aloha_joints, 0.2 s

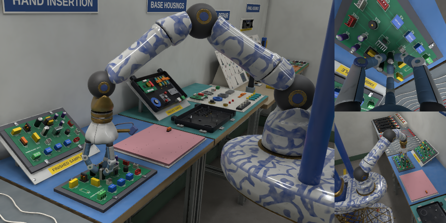R joints -29 51 24 82 -24 51 -53, 448 383 35, 0 0 -100, -40 91 0, 21, tips 0 -19 147, 17 9 147, -16 9 147. Torso joints 509. Base. Camera -248 958 510, 60 -74 -31, -77 -64 5
[-0.509, 0.896, 0.424, 1.439, -0.422, 0.896, -0.929, 0.15, 0.000, -0.019, 0.147, 0.017, 0.009, 0.147, -0.016, 0.009, 0.147, 0.509, 0.000, 0.000, 0.000]

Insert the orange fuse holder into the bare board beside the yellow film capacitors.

[-0.492, 0.859, 0.432, 1.449, -0.407, 0.922, -0.930, 0.15, 0.000, -0.019, 0.147, 0.016, 0.009, 0.147, -0.015, 0.009, 0.147, 0.509, 0.000, 0.000, 0.000]
